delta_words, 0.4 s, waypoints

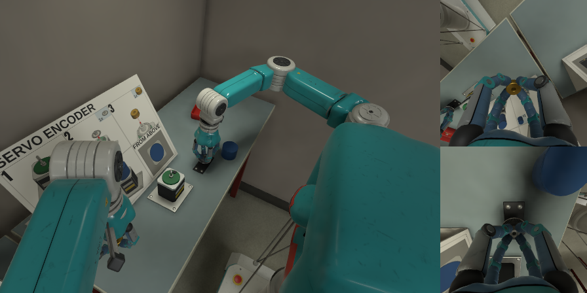R 33 601 569, 0 100 0, 33 0 -94, 12, tips 0 -12 122, 13 0 123, 0 13 124, -12 0 123. L -133 470 203, 0 100 0, -30 0 -95, 16, tips 0 15 122, 15 0 122, 0 -15 121, -15 0 122. Base. Camera 644, 10 69 71, 99 -14 0

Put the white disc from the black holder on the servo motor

R left 10 up 80 near 20 tipaway 0 close 12t500510494i484500491m500481489r517500490 L up 1 tipaway 0 close 14t500467473i457499451m499544448r544499447 B500500500
